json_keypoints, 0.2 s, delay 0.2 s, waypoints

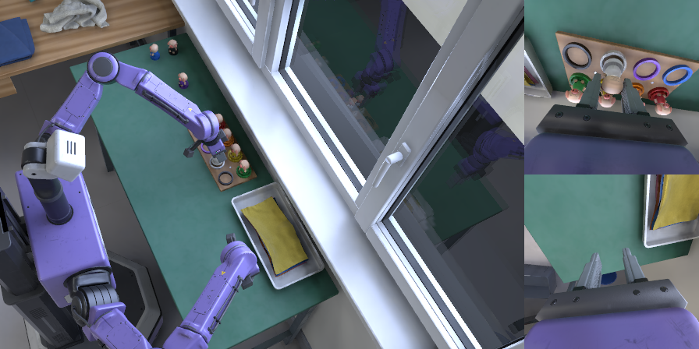R 469 -289 872, 14 2 -99, 99 10 14, 40. L 571 175 813, 28 2 -96, -9 100 0, 38. Base. Camera 167 -734 2410, 28 42 -86, 92 -38 11
{"right": {"points": [452.6, -291.0, 991.1, 439.6, -291.7, 868.1, 498.7, -285.8, 876.5]}, "left": {"points": [537.8, 172.7, 928.1, 568.5, 204.6, 812.8, 574.0, 146.3, 813.0]}, "base": [0.0, 0.0, 0.000]}

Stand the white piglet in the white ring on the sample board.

{"right": {"points": [451.8, -290.6, 991.1, 439.5, -291.5, 868.0, 498.5, -285.7, 876.7]}, "left": {"points": [539.2, 173.3, 917.4, 570.0, 203.5, 802.1, 575.2, 148.5, 802.3]}}
